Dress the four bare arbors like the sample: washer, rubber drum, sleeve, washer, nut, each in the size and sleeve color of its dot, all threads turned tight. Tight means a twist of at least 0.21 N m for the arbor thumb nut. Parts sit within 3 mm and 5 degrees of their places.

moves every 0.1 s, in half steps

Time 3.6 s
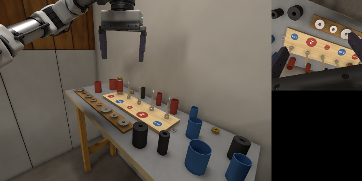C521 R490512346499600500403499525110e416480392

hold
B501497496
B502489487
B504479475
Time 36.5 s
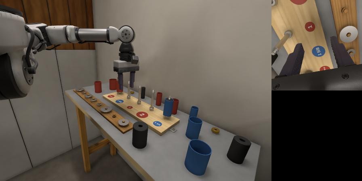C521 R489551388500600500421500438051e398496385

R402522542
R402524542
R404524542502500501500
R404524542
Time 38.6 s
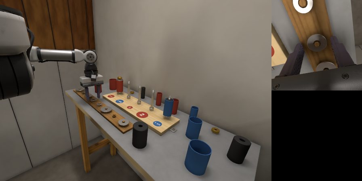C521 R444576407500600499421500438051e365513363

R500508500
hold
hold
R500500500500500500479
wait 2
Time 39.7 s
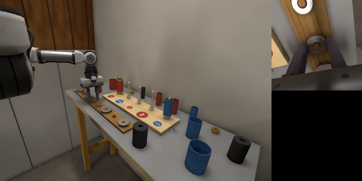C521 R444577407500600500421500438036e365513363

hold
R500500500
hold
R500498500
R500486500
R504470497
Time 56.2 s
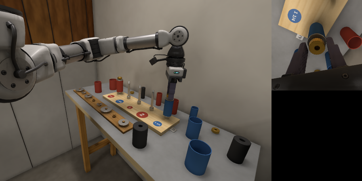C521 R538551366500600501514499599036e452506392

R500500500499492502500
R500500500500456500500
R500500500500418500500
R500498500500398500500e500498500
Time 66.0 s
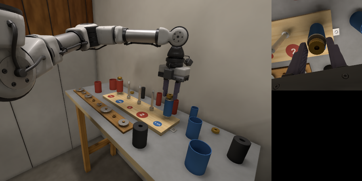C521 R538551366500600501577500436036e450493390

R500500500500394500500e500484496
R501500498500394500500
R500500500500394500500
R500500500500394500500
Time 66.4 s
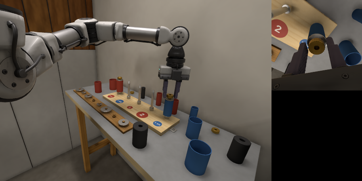C521 R538551366500600501600500498036e451489389

R500500500499394497500
R500500500501400498500
R500500500500436500500
hold
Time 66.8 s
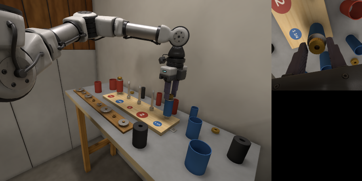C521 R538551366500600501579500561036e450484387

hold
R500500500500500500486
hold
hold
hold
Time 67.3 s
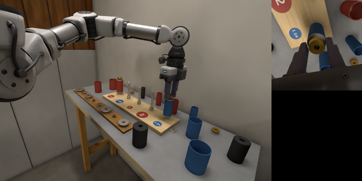C521 R538551366500600501579500561026e451484387

hold
hold
R499500502500500500496
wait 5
R500500500500544500500
R500500500500588500500
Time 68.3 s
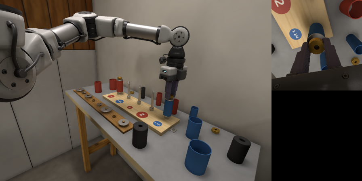C521 R538551366500600501586500552026e451485387

R499500502500606500500e499532511
R499500502500606500500
R499500502502606501500
R499500502502606501500
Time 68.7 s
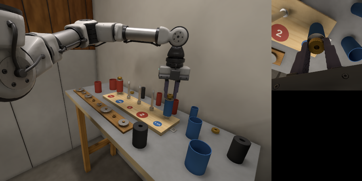C521 R538551366500600501597500476026e450491389

R500500500501606503500
R502500501499606502500
R502500501500608500500
R502500501500608500500
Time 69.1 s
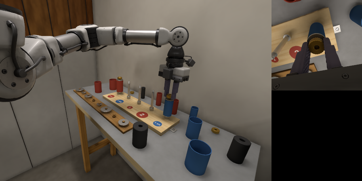C521 R538551366500600500552501415026e451495390

R502500501500606500500e505528504
R502500501500606500500
R502500501500606500500
R503500499500608500500
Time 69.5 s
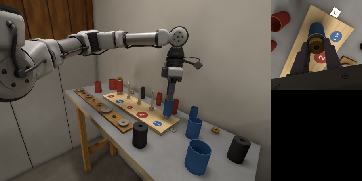C521 R538551366499600500477500403026e451500391

R501500498500608500500
R501500498500606500500
R501500498500606500500
R501500498500608500500
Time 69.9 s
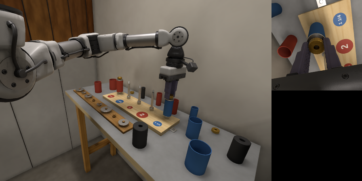C521 R538551366500600500415500447026e451502391

R501500498502608501500
R501500498502606501500
R499500497499606502500
R499500497499608502500e506520501
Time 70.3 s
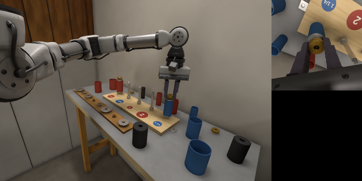C521 R538551366500600501403500523026e452504392

R499500497501608503500
R499500497501608503500
R499500497501608503500
R498502499499606502500
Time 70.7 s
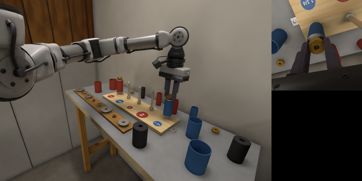C521 R539551366500600501448499585026e453507392

R498502499499606502500
R498502499502600501510
R498502499502564501500
hold
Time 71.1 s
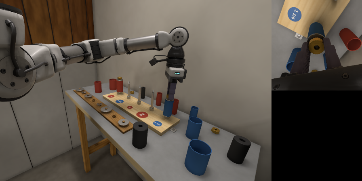C521 R538552366500600501511499599030e453508392

R498500499499504502500
R500500500500494500500
R500500500500456500500
R500500500500416500500
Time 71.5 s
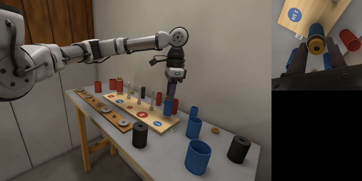C521 R538552366500600501500499600036e453508392

R500500500500396500500e503498499
R500500500500394500500
R500500500501394498500
R500498500501394498500
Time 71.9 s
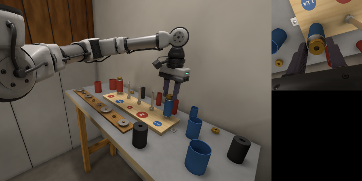C521 R538552366499600501430499572036e453507392

R500500500498394499500
R500500500498392499500
R500500500500392500500
R500500500501394498500
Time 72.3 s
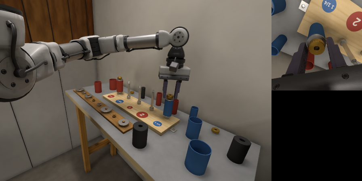C521 R538552366499600501400499501036e452504391

R500500500501394498500
R500500500498394499500
R500500500498394499500e498494499
R500500500500392500500
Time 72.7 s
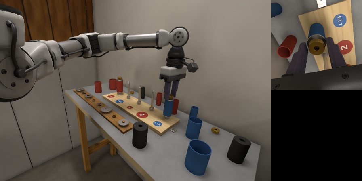C521 R538552366499600500428500431036e452502391

R500500500500392500500
R500500500501394498500
R500500500501394498500
R500500500500394500500
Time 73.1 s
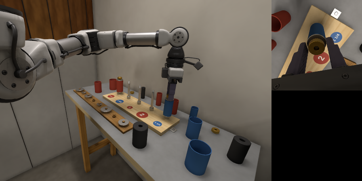C521 R538552366500600501498501400036e451498391

R500500500498394499500
R500500500501394498500e496488498
R500498500501392498500
R501498498500392500500
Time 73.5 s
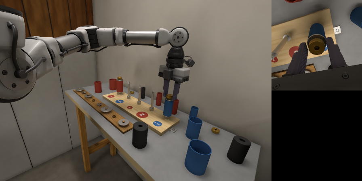C521 R538552366500600501570501428036e451495390

R500500500498394499500
R500502500500394500500
R500500500501394498500
R500500500501394498500
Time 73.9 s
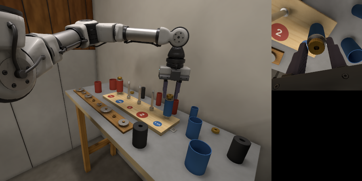C521 R538552366500600501600500498036e451490389

R500500500498394499500
R500500500498400499500e501480494
R500500500500436500500
hold
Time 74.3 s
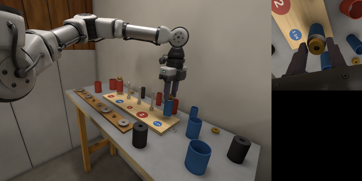C521 R538552366500600501580500560036e450485388

hold
R500500500500500500486
hold
hold
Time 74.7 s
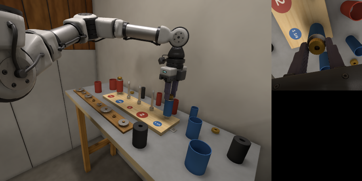C521 R538552366500600501579500561026e450485387

hold
hold
hold
R500500500500500500496
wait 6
R500500500500544500500
R500500500500588500500
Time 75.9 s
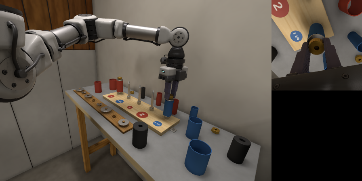C521 R538552366500600501590500543026e450486388

R500500500500606500500
R500500500502606501500
R500500500502606501500e503530508
R500500500499606502500
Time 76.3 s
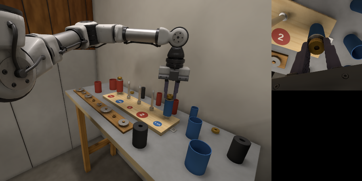C521 R538552366500600501594500467026e450491389

R500500500499606502500
R500500500500608500500
R500500500500608500500
R500500500502606501500
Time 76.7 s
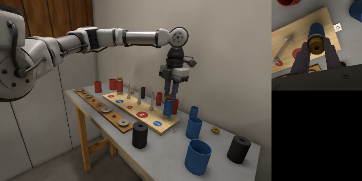C521 R538552366500600500543500410026e451496390

R500500500502606501500
R500500500500608500500
R500500500500608500500
R500500500500606500500
